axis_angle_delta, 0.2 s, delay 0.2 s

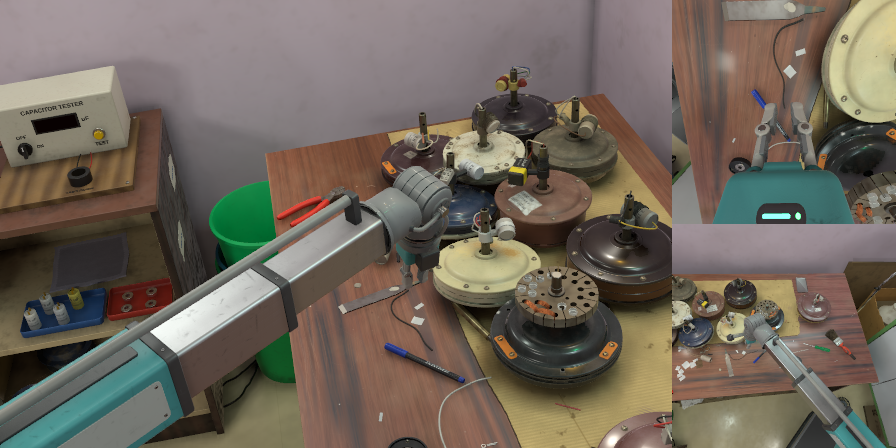R 149 798 883, -22 12 -97, 48 88 0, 15. Camera 820 -99 1811, -55 60 -58, 79 60 -13

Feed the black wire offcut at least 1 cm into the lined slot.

position: 0.0 0.0 -4.8; rotation: 0.48 0.88 0.00 0.6
